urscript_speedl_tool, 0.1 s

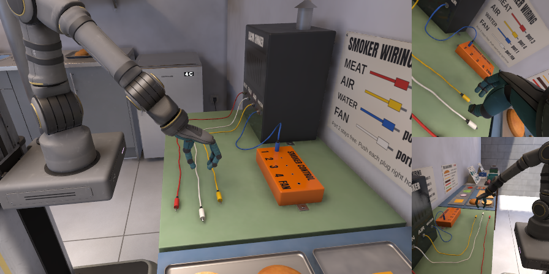R -20 354 539, 0 100 0, 100 0 5, 26, tips 13 20 105, 20 59 105, 6 59 105. Base. Camera 456, -1 46 89, 100 3 0

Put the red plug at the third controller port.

speedl(in_tool([-0.037, -0.101, 0.081, -0.09, -0.01, 0.03]), a=5)
rq_move(171)
set_thumb([0.000, 0.000, 0.000])
set_index([0.000, 0.000, 0.000])
set_middle([0.000, 0.000, 0.000])
set_base([0.000, 0.000, 0.00])
